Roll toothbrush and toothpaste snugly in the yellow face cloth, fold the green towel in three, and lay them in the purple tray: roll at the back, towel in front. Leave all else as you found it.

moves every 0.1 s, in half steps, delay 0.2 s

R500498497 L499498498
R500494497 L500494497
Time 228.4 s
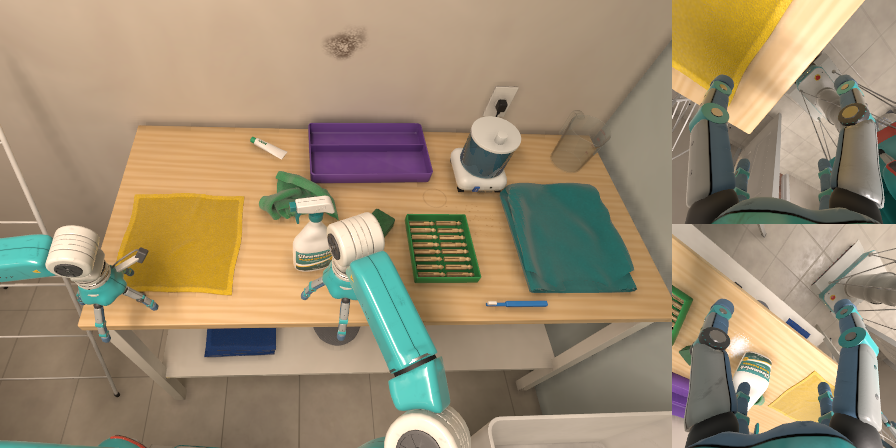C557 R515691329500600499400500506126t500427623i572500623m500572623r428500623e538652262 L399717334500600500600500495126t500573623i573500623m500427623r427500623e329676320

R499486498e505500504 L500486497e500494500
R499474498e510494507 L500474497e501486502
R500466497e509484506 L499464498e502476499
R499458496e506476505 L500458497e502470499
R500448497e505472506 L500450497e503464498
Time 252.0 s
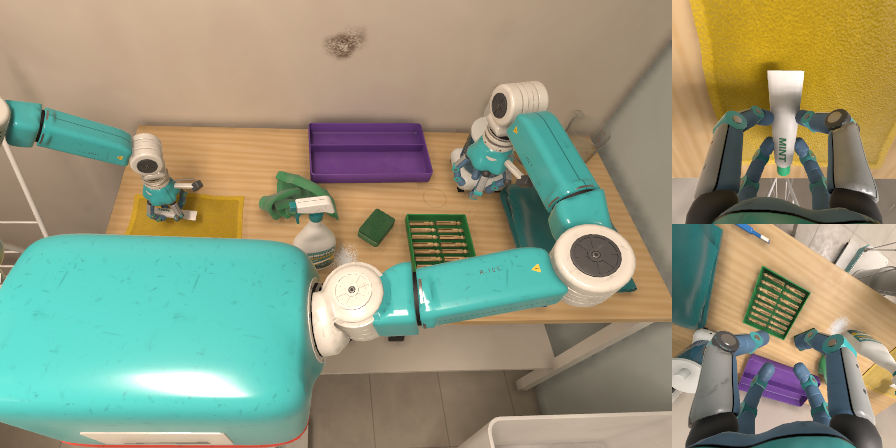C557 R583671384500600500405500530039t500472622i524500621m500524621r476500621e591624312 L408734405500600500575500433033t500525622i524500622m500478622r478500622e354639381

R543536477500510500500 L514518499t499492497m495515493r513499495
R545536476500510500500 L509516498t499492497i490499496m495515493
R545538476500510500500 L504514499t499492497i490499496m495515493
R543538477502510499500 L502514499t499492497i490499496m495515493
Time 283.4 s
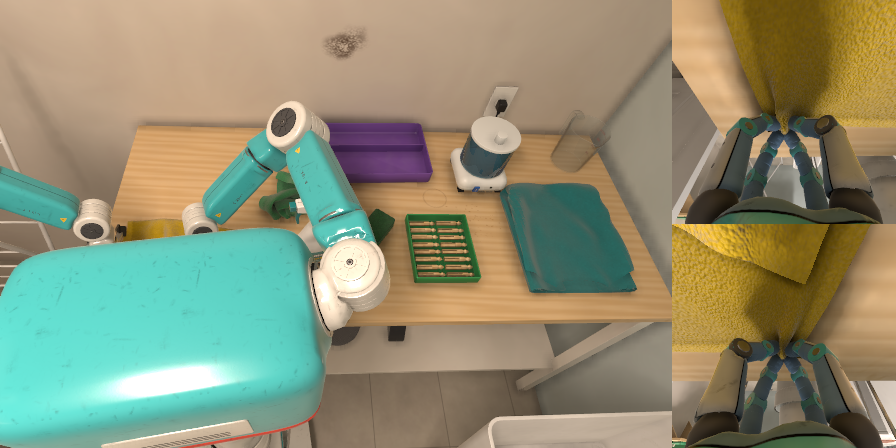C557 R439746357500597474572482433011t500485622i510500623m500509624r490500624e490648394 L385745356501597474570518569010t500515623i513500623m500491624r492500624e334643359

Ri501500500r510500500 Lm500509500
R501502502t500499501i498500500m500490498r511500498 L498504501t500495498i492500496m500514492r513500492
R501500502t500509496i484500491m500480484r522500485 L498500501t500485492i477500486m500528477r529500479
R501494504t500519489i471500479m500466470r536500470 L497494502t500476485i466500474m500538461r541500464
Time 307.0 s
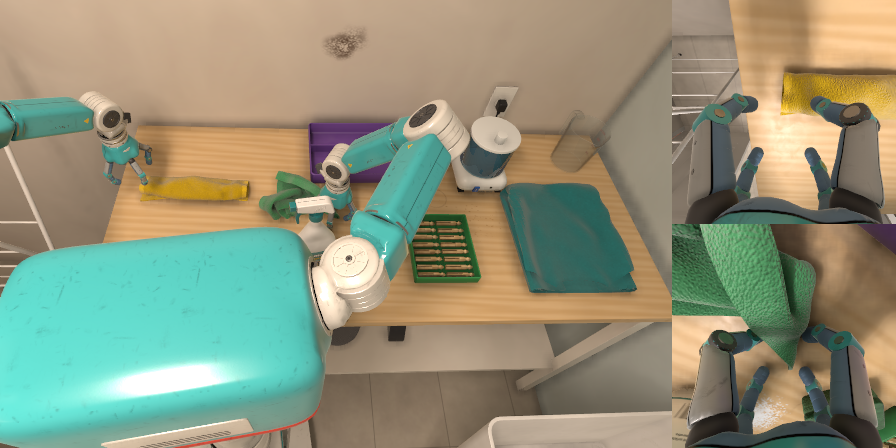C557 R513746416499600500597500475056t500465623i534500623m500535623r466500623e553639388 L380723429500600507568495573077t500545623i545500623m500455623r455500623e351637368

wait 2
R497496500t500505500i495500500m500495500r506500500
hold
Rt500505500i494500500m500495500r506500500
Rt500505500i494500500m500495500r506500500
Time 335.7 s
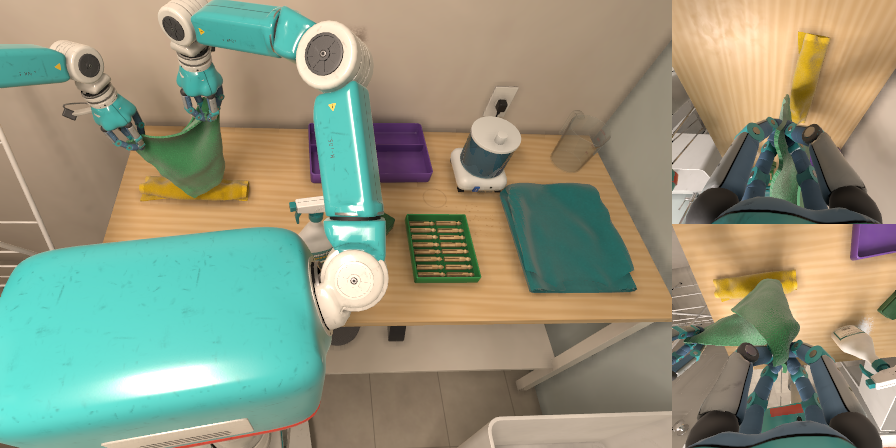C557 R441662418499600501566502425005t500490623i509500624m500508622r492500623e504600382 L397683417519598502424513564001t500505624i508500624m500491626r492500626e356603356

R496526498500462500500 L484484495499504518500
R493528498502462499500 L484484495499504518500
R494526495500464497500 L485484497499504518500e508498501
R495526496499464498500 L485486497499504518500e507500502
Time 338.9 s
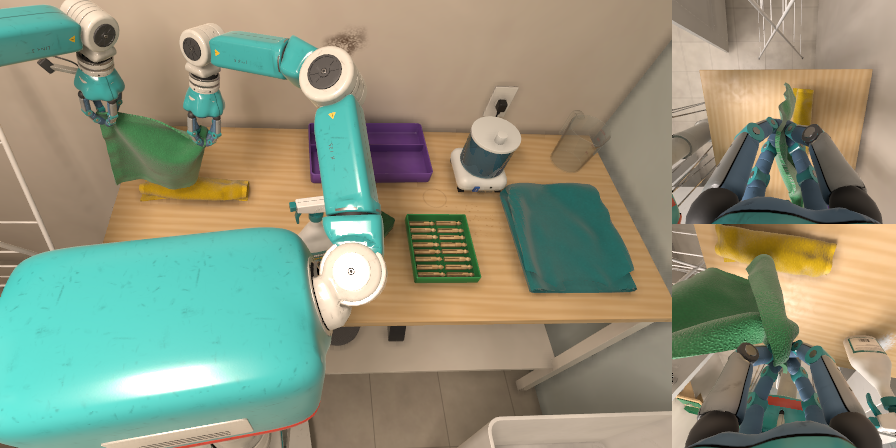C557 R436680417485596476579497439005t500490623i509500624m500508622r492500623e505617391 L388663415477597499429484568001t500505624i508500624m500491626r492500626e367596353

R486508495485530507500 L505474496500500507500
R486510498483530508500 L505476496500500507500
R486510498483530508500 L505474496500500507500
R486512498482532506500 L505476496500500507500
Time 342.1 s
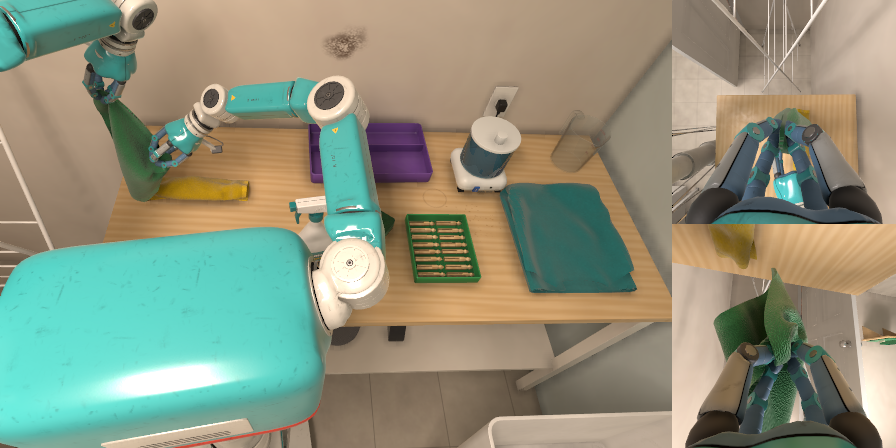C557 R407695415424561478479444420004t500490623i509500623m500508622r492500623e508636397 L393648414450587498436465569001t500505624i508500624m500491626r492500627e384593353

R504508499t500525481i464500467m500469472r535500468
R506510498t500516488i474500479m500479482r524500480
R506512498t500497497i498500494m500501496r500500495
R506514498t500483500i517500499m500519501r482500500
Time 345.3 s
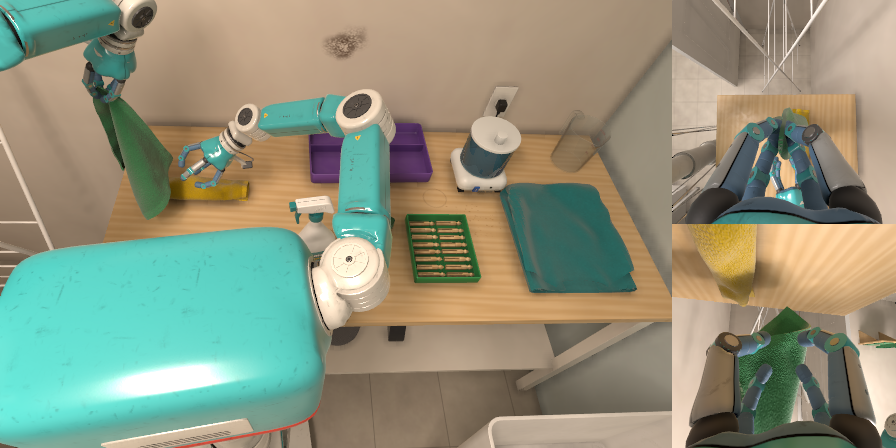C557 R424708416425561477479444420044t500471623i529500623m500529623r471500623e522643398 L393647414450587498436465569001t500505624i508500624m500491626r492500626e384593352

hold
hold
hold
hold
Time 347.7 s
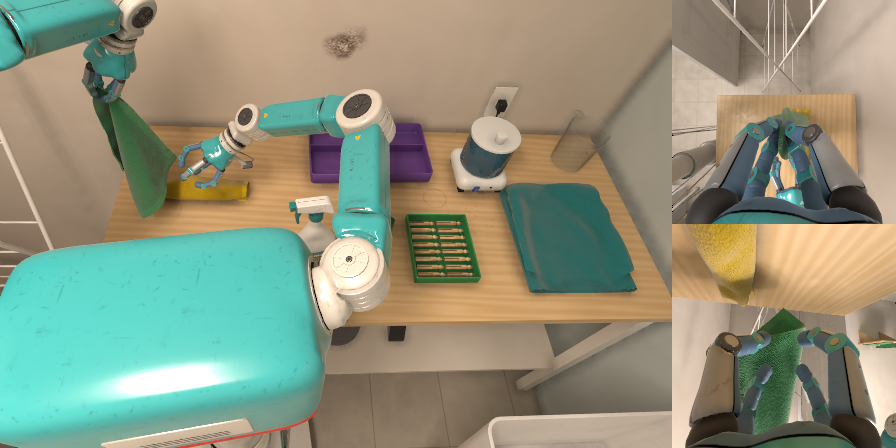C557 R424708416425561477479444420044t500471623i529500623m500529623r471500623e522643398 L393647414450587498436465569001t500505624i508500624m500491626r492500626e384593352

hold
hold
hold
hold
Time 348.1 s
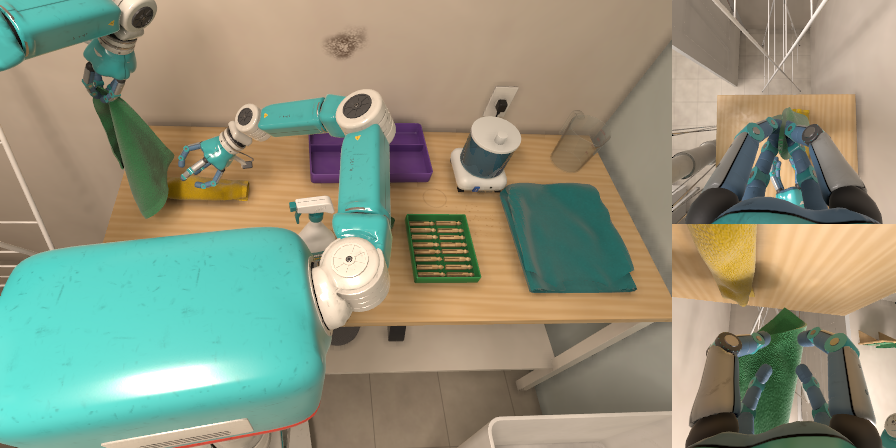C557 R424708416425561477479444420044t500471623i529500623m500529623r471500623e522643398 L393647414450587498436465569001t500505624i508500624m500491626r492500626e384593352

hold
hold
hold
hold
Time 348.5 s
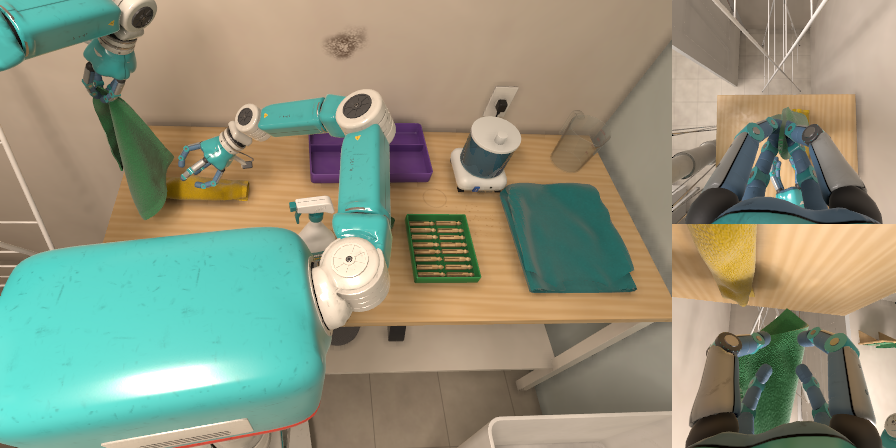C557 R424708416425561477479444420044t500471623i529500623m500529623r471500623e522643398 L393647414450587498436465569001t500505624i508500624m500491626r492500626e384593352

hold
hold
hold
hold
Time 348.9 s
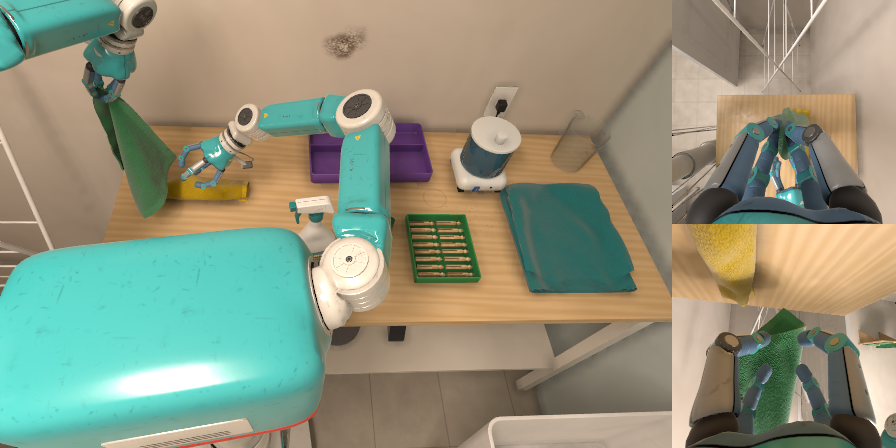C557 R424708416425561477479444420044t500471623i529500623m500529623r471500623e522643398 L393647414450587498436465569001t500505624i508500624m500491626r492500626e384593352

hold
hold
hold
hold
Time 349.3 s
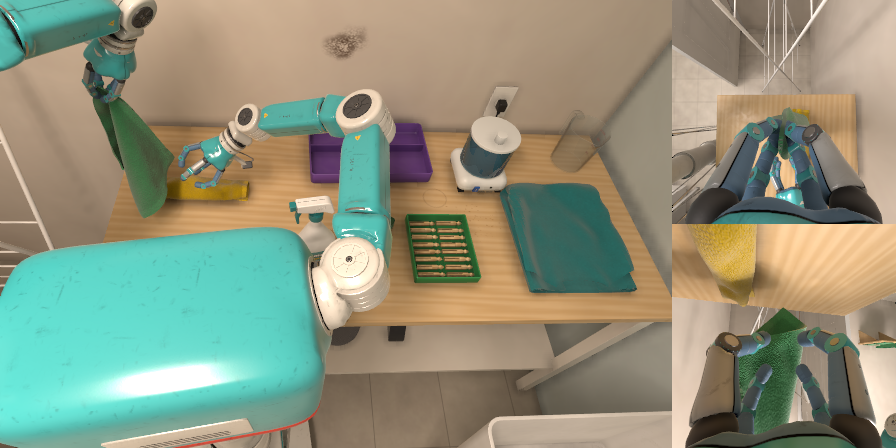C557 R424708416425561477479444420044t500471623i529500623m500529623r471500623e522643398 L393647414450587498436465569001t500505624i508500624m500491626r492500626e384593352

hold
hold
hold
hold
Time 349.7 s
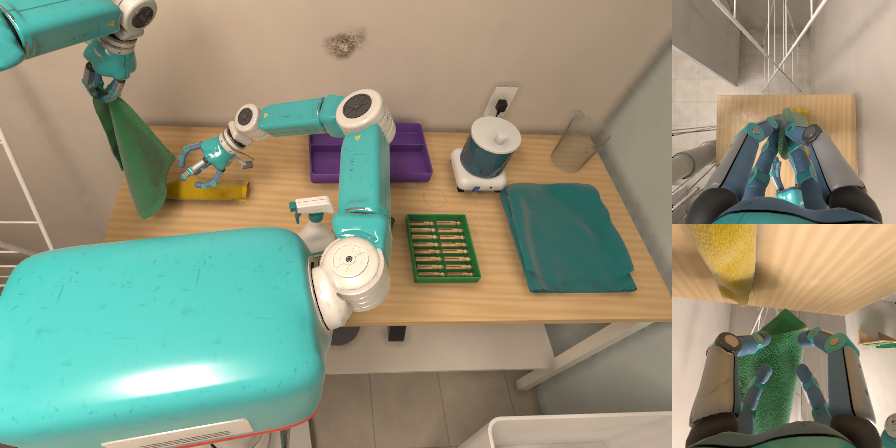C557 R424708416425561477479444420044t500471623i529500623m500529623r471500623e522643398 L393647414450587498436465569001t500505624i508500624m500491626r492500626e384593352

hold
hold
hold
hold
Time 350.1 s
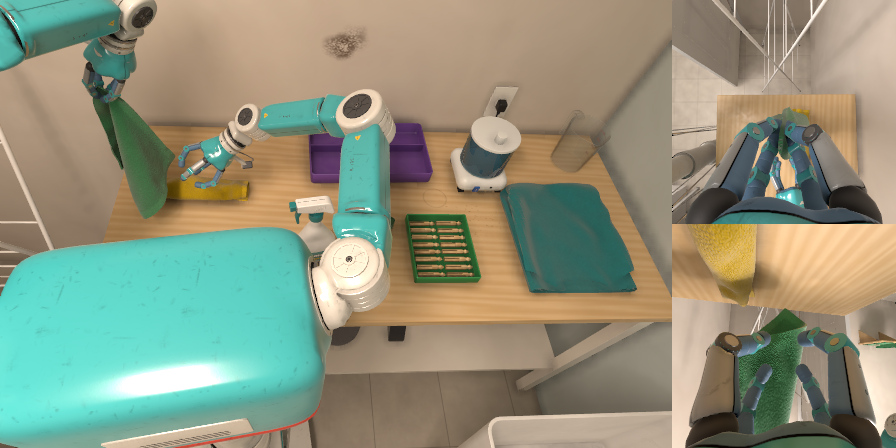C557 R424708416425561477479444420044t500471623i529500623m500529623r471500623e522643398 L393647414450587498436465569001t500505624i508500624m500491626r492500626e384593352

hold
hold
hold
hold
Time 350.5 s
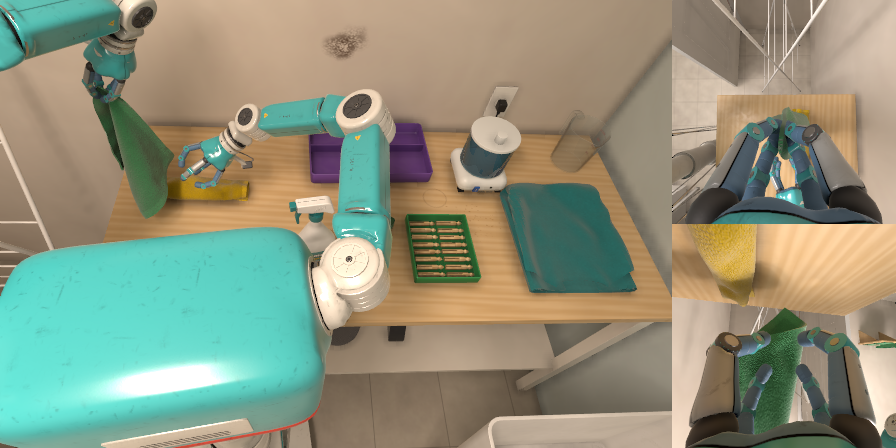C557 R424708416425561477479444420044t500471623i529500623m500529623r471500623e522643398 L393647414450587498436465569001t500505624i508500624m500491626r492500626e384593352

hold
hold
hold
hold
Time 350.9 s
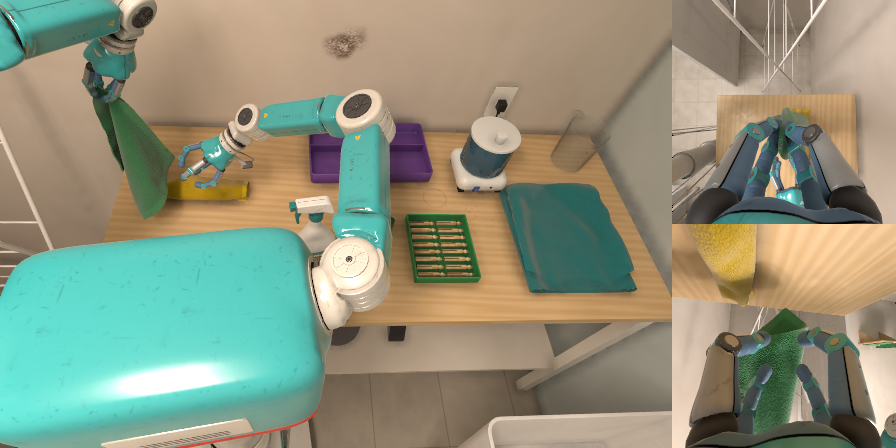C557 R424708416425561477479444420044t500471623i529500623m500529623r471500623e522643398 L393647414450587498436465569001t500505624i508500624m500491626r492500626e384593352

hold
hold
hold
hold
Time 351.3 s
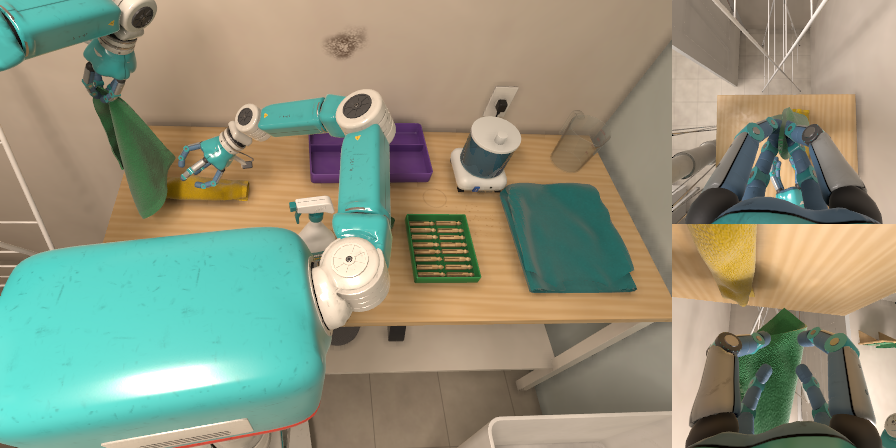C557 R424708416425561477479444420044t500471623i529500623m500529623r471500623e522643398 L393647414450587498436465569001t500505624i508500624m500491626r492500626e384593352

L500496497500504500500
R499496498 L500496497500508500500
R498494497 L499496498500516500500
R498492497 L499498498500524500500
R498490497 L499498498500530500500
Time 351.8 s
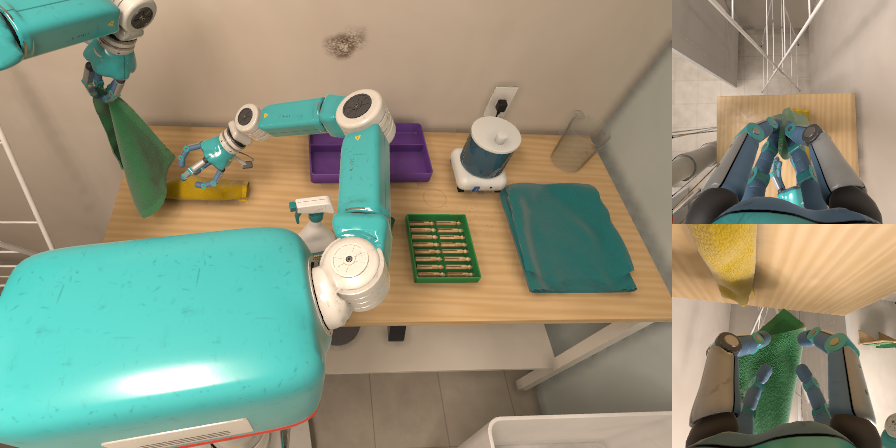C557 R424708416425561477479444420044t500471623i529500623m500529623r471500623e522643398 L393647414450587500438465570001t500505624i508500624m500491626r492500626e384592352

R498490497 L497496500501534502500
R498490497 L497496500500536500500
R496490495 L496496498500536500500
R496488495 L494496499502536499500i464500466
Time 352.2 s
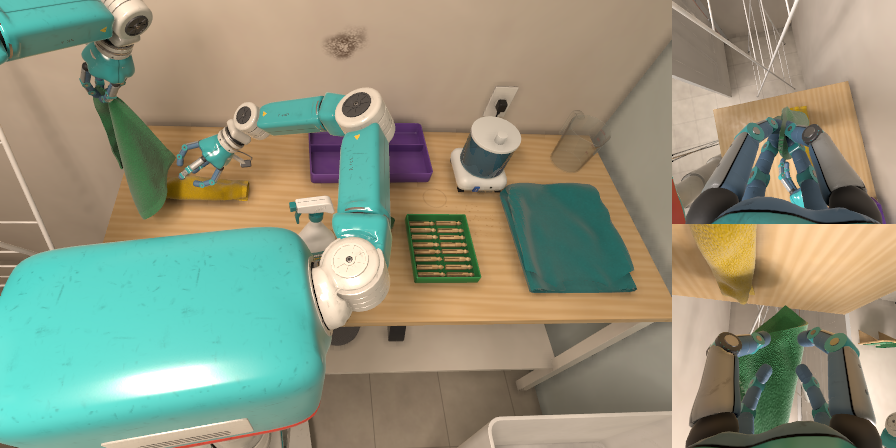C557 R423707415425561477479444420044t500471623i529500623m500529623r471500623e521642398 L393647415451586510455465582001t500505624i508500624m500491626r492500626e380589349

R498490497 L497496500502536499500
R498490497 L497496500500536500500
R496490498 L497498500500536500500
R496488498 L497498500500536500500e471492482
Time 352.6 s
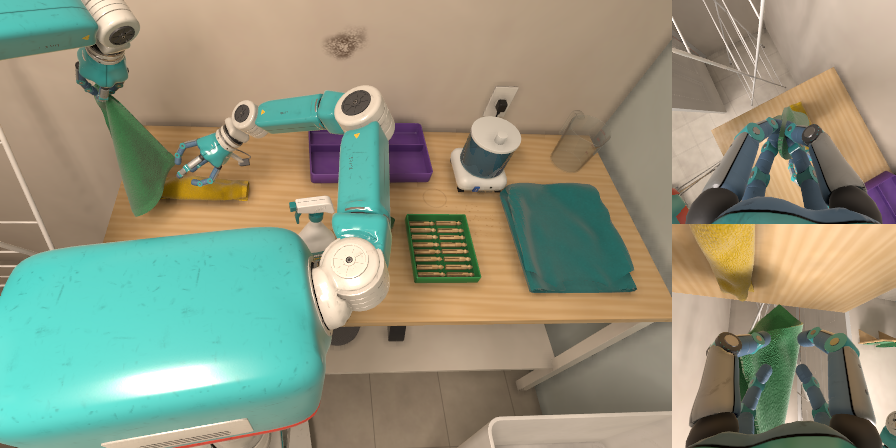C557 R422705415425561477479444420044t500471623i529500623m500529623r471500623e521641398 L392647415455587522475464590001t500505624i507500624m500491626r493500626e374586346

R496488498 L494496499500536500500
R498488497 L494496499500536500500
R496490495 L497498500500536500500
R496492495 L497498500500532500500r541500460
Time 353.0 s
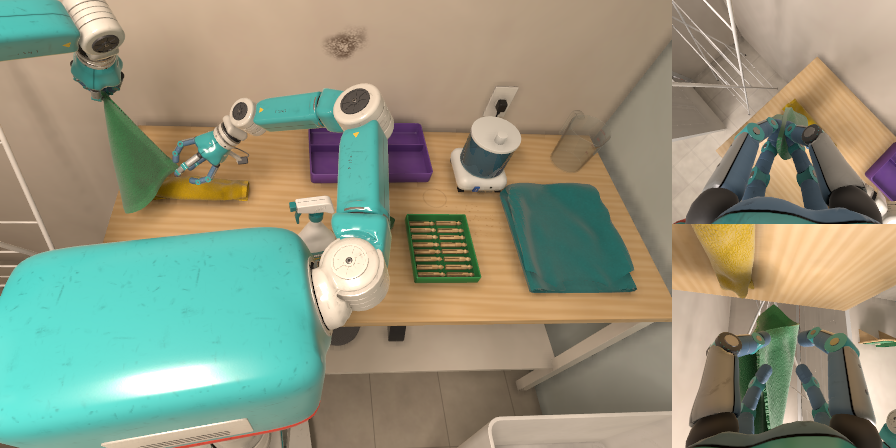C557 R421704415425562477479444420044t500471623i529500623m500529623r471500623e520639398 L391647416463586534503465593001t500505624i507500624m500491626r493500626e367585343

R498492497 L497498500500526500500
L499496498500520500500
R500494497 L499496498500514500500
L499496498
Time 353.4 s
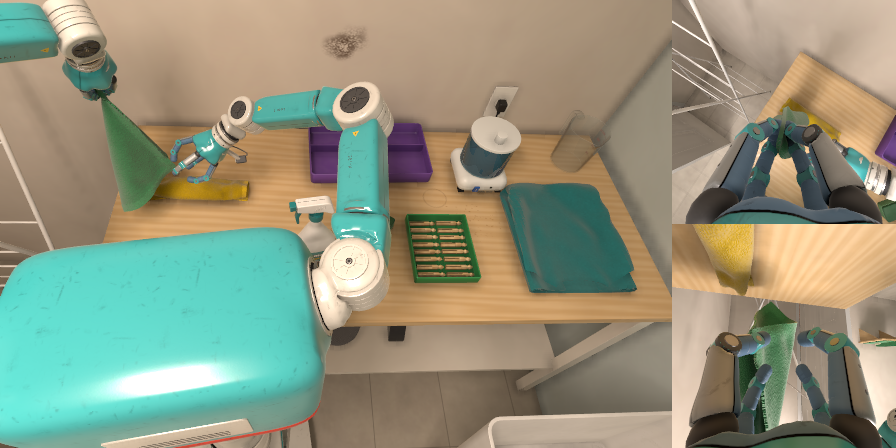C557 R421702415425562477479444420044t500471623i529500623m500529623r471500623e520638398 L391647417471586541523465591001t500505624i507500623m500491626r493500626e360585340

hold
hold
hold
hold
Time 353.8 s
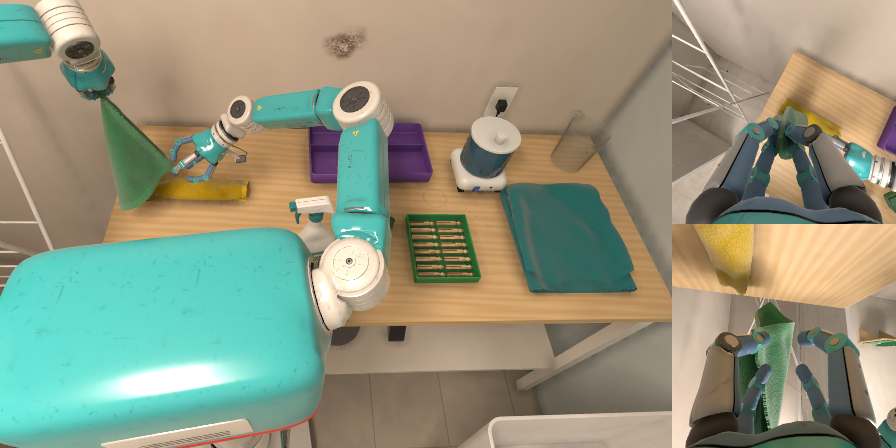C557 R421702414425561477479444420044t500471623i529500623m500529623r471500623e520638398 L391647417475586543530465588001t500505624i507500623m500491626r493500626e358586340

hold
hold
hold
hold
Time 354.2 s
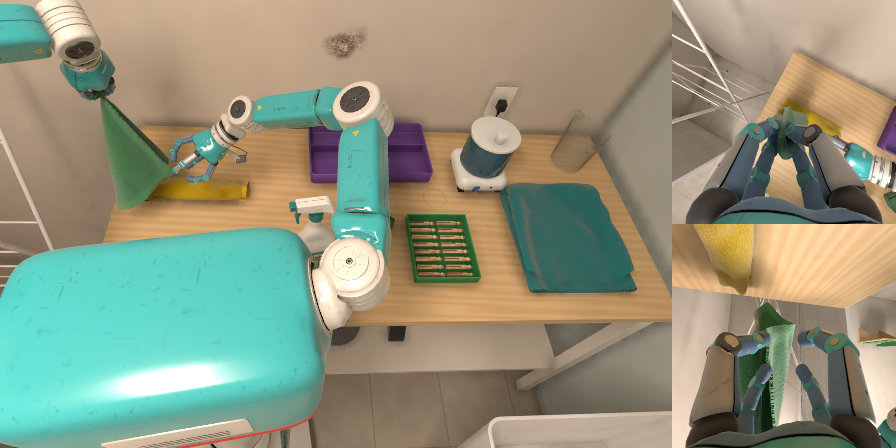C557 R421702414425561477479444420044t500471623i529500623m500529623r471500623e520638398 L391647417474586543530465589001t500505624i507500623m500491626r493500626e358586340

hold
hold
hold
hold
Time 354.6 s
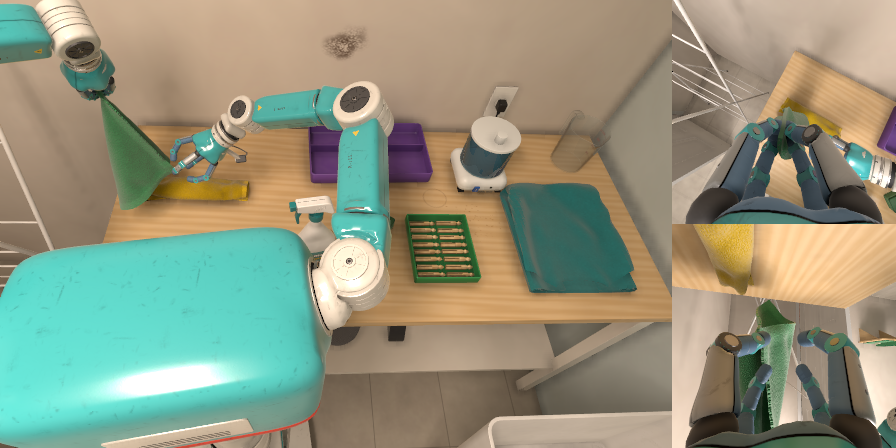C557 R421702414425561477479444420044t500471623i529500623m500529623r471500623e520638398 L391647417474586543530465589001t500505624i507500623m500491626r493500626e358586340

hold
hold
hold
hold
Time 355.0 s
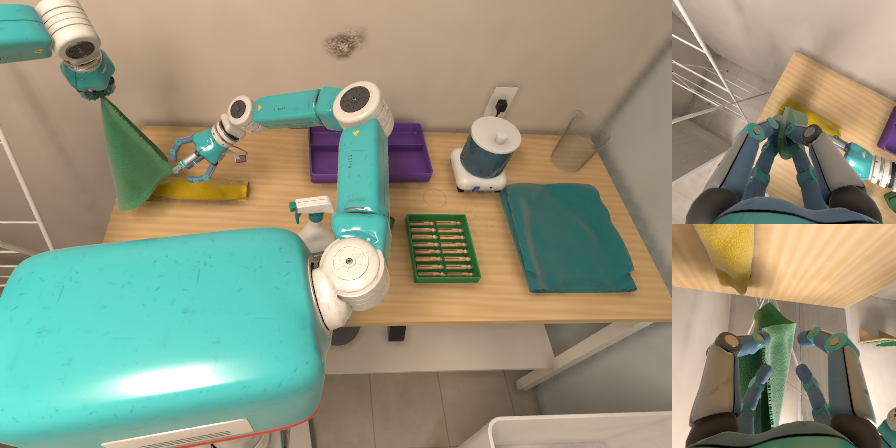C557 R421702414425561477479444420044t500471623i529500623m500529623r471500623e520638398 L391647417474586543530465589001t500505624i507500623m500491626r493500626e358586340

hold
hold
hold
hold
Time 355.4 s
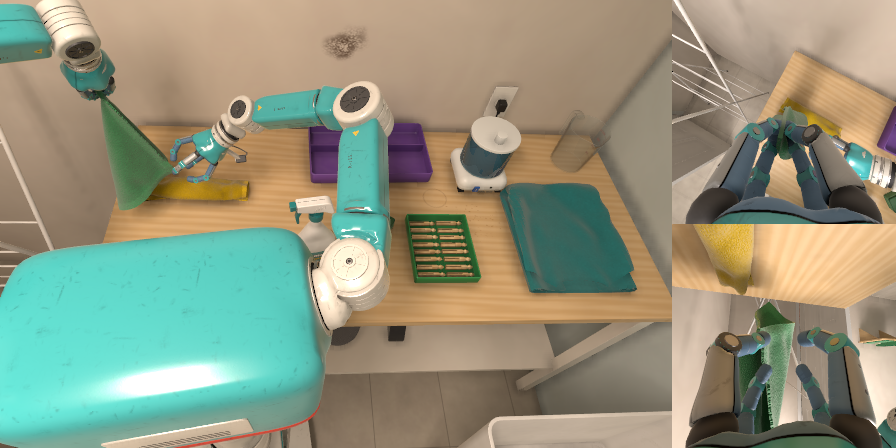C557 R421702414425561477479444420044t500471623i529500623m500529623r471500623e520638398 L391647417474586543530465589001t500505624i507500623m500491626r493500626e358586340

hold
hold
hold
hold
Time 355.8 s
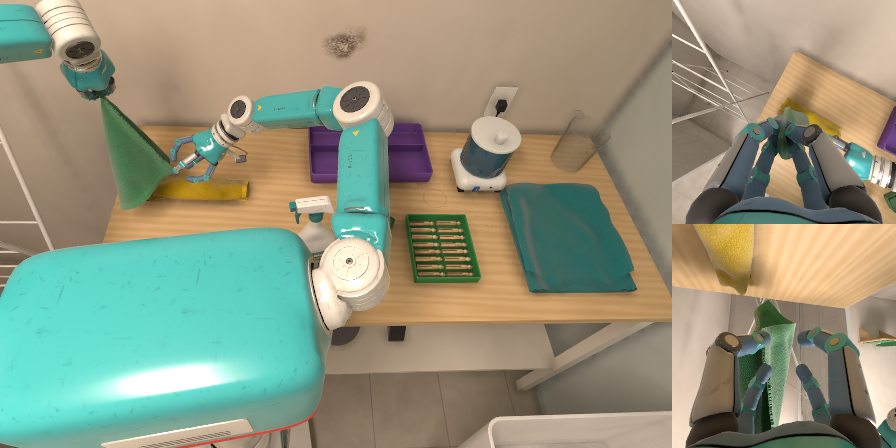C557 R421702414425561477479444420044t500471623i529500623m500529623r471500623e520638398 L391647417474586543530465589001t500505624i507500623m500491626r493500626e358586340

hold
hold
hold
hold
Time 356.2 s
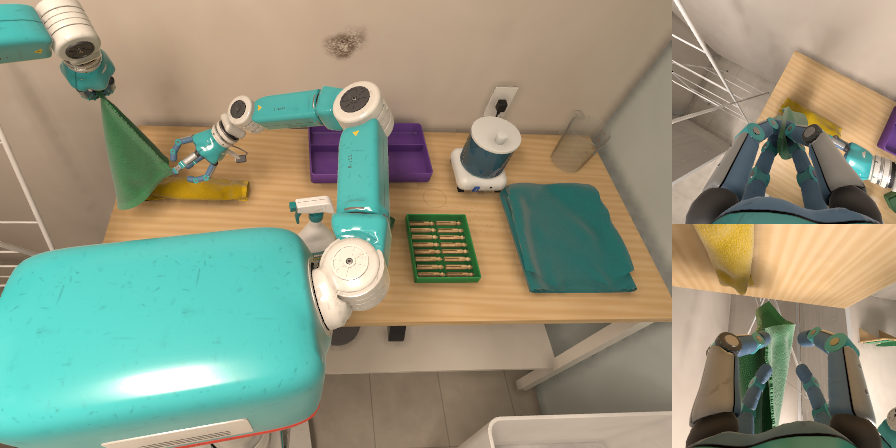C557 R421702414425561477479444420044t500471623i529500623m500529623r471500623e520638398 L391647417474586543530465589001t500505624i507500623m500491626r493500626e358586340

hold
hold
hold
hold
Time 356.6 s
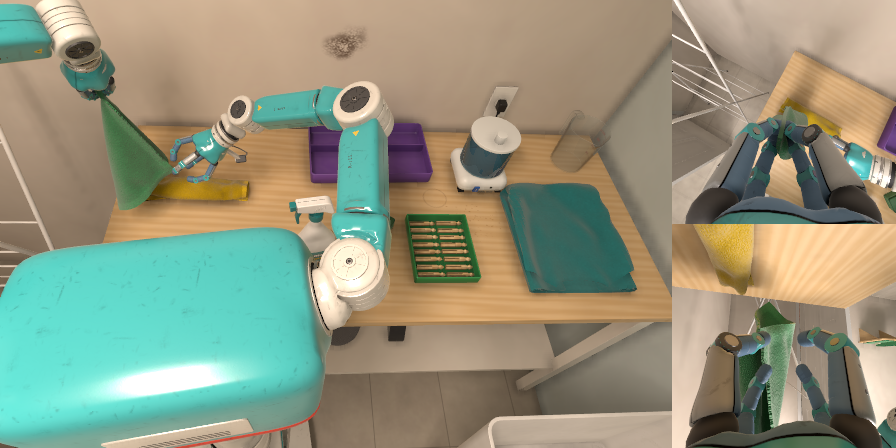C557 R421702414425561477479444420044t500471623i529500623m500529623r471500623e520638398 L391647417474586543530465589001t500505624i507500623m500491626r493500626e358586340

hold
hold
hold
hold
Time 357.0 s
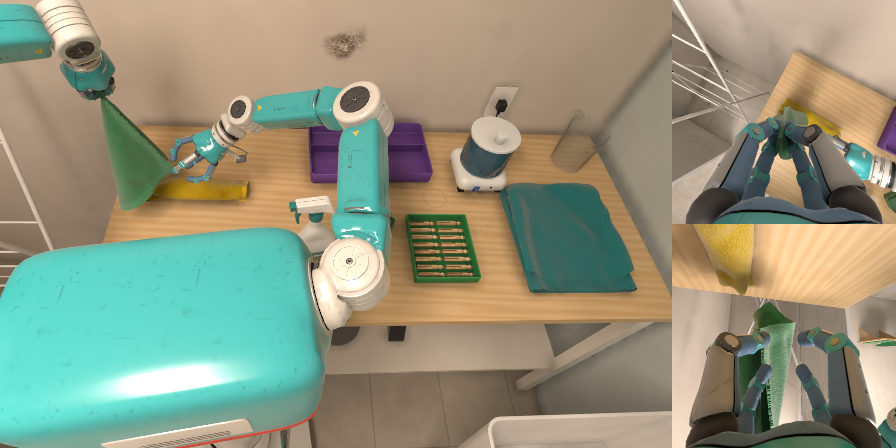C557 R421702414425561477479444420044t500471623i529500623m500529623r471500623e520638398 L391647417474586543530465589001t500505624i507500623m500491626r493500626e358586340

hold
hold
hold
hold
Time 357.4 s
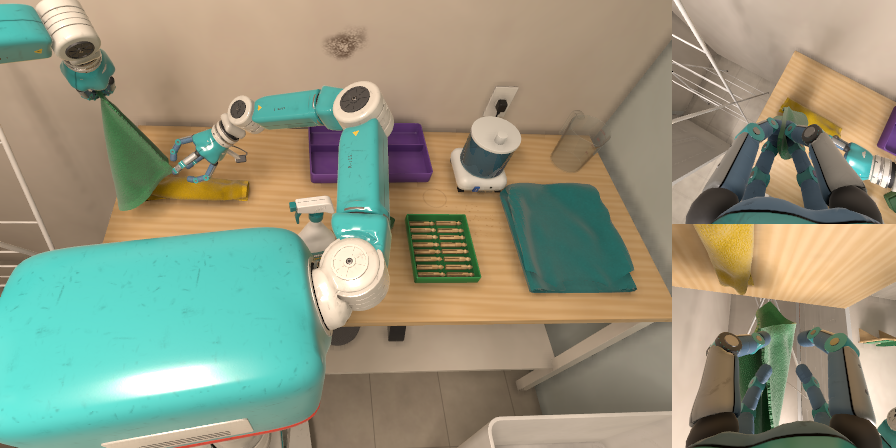C557 R421702414425561477479444420044t500471623i529500623m500529623r471500623e520638398 L391647417474586543530465589001t500505624i507500623m500491626r493500626e358586340

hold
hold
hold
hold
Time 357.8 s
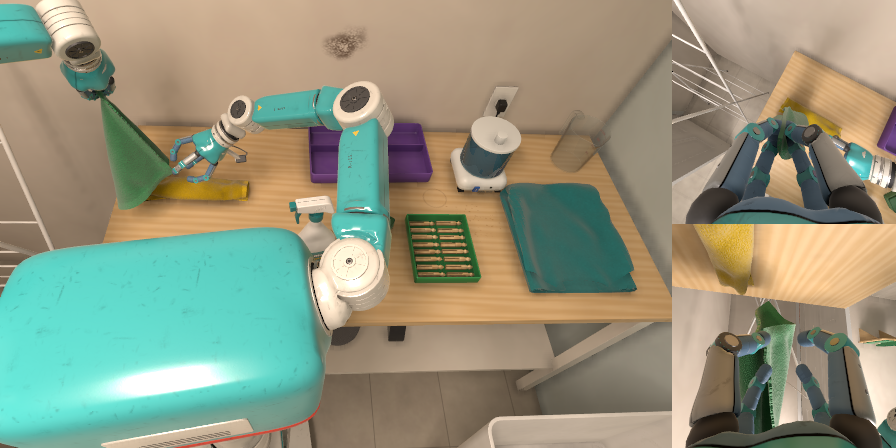C557 R421702414425561477479444420044t500471623i529500623m500529623r471500623e520638398 L391647417474586543530465589001t500505624i507500623m500491626r493500626e358586340

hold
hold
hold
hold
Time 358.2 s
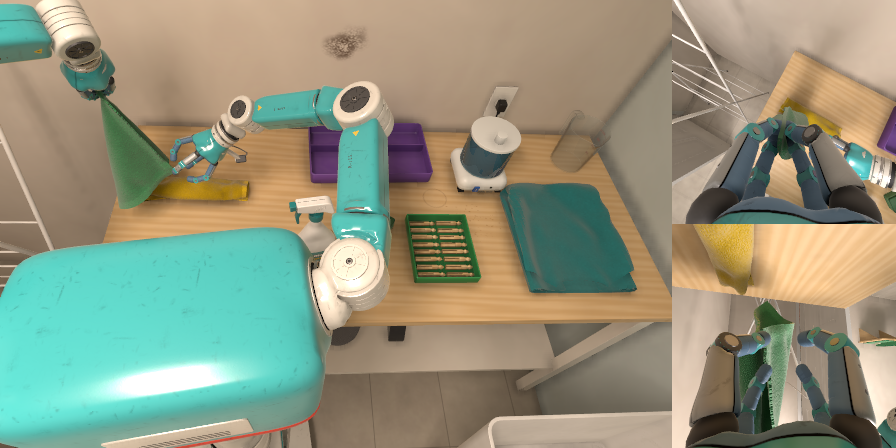C557 R421702414425561477479444420044t500471623i529500623m500529623r471500623e520638398 L391647417474586543530465589001t500505624i507500623m500491626r493500626e358586340

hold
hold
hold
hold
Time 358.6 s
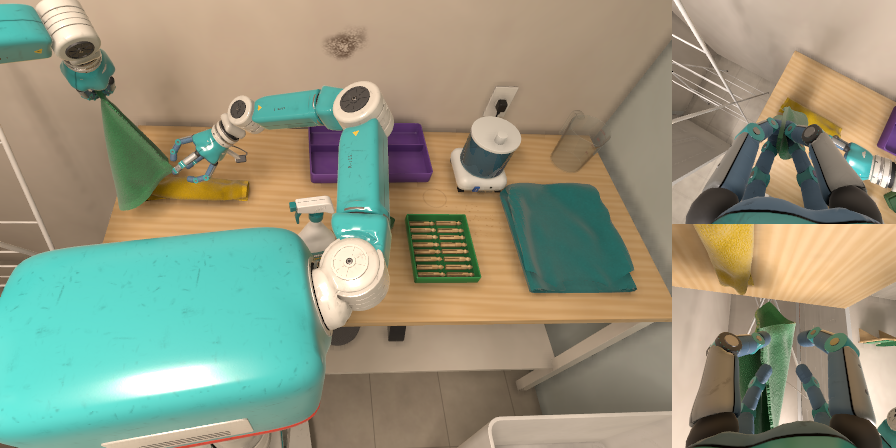C557 R421702414425561477479444420044t500471623i529500623m500529623r471500623e520638398 L391647417474586543530465589001t500505624i507500623m500491626r493500626e358586340

R496496505500494500500
R494496515500488500500
R491498527500480500500
R487498535500474500500
